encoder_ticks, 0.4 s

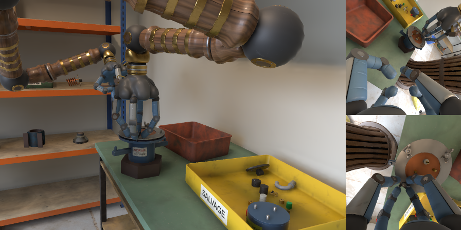R joints 34 74 -104 136 69 -92 140, 403 -32 158, -1 0 -100, 80 -60 -1, 28, tips 0 -24 179, 23 1 179, 0 24 179, -23 0 179. L joints 87 47 -81 113 101 -99 111, 499 291 219, -11 -76 -65, -10 -64 76, 14, tips 0 0 178, 34 0 132, 0 -34 132, -34 0 132. Torso joints 396. Base. Camera 16 -762 401, 57 79 -22, 82 -58 4
2434,2886,870,3590,2836,999,3642,28,0,-24,179,23,1,179,0,24,179,-23,0,179,3041,2584,1126,3337,3200,920,3306,14,0,0,178,34,0,132,0,-34,132,-34,0,132,396,0,0,2048

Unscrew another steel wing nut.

2433,2886,868,3588,2834,1000,3635,21,0,-19,179,19,0,179,0,18,179,-19,0,179,3041,2583,1126,3337,3200,920,3306,14,0,-1,178,34,0,132,0,-34,132,-34,0,133,396,0,0,2048
